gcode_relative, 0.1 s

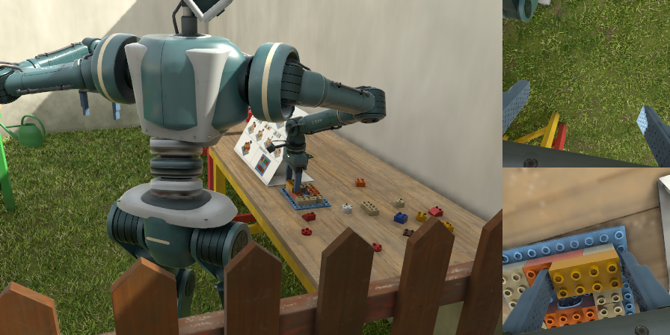R 430 -167 44, 0 1 -100, 80 60 1, 69. L 199 431 283, 0 0 -100, -1 100 0, 110. Base. Camera -900 -515 653, 87 33 -37, 36 -93 2

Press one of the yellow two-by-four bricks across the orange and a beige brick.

T1 G91 G1 X0.2 Y-0.6 Z0.0 A0.0 B0.0 C0.0 S74.7
